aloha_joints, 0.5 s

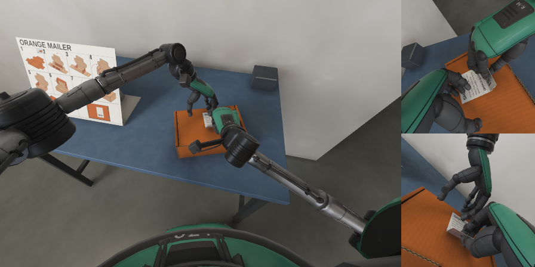R joints 11 35 -43 129 -20 -68 57, 453 -95 112, 43 1 -90, 90 3 43, 0, tips 15 41 123, 21 51 125, 4 52 124, -12 50 120, -27 49 109. L joints 75 14 -77 67 90 -70 -32, 508 -45 122, -15 15 -98, -14 98 17, 59, tips 15 -10 124, 21 -83 125, 4 -84 125, -13 -85 122, -27 -83 111. Torso joints 303. Base. Head -5 50. Camera 105 -8 549, 59 -6 -81, -9 -100 1
[1.307, 0.252, -1.336, 1.169, 1.572, -1.229, -0.559, 0.61, 0.015, -0.010, 0.124, 0.021, -0.083, 0.125, 0.004, -0.084, 0.125, -0.013, -0.085, 0.122, -0.027, -0.083, 0.111, 0.186, 0.610, -0.750, 2.246, -0.344, -1.184, 0.992, 0.00, 0.015, 0.041, 0.123, 0.021, 0.051, 0.125, 0.004, 0.052, 0.124, -0.012, 0.050, 0.120, -0.027, 0.049, 0.109, 0.303, 0.000, 0.000, 0.000, -0.088, 0.874]

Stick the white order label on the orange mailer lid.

[1.272, 0.235, -1.343, 1.131, 1.555, -1.196, -0.591, 0.61, 0.015, -0.010, 0.124, 0.021, -0.084, 0.125, 0.004, -0.084, 0.125, -0.013, -0.085, 0.122, -0.028, -0.087, 0.109, 0.185, 0.608, -0.752, 2.237, -0.344, -1.179, 0.996, 0.00, 0.017, 0.055, 0.117, 0.020, 0.038, 0.120, 0.004, 0.048, 0.122, -0.012, 0.050, 0.121, -0.027, 0.050, 0.109, 0.303, 0.000, 0.000, 0.000, -0.086, 0.874]
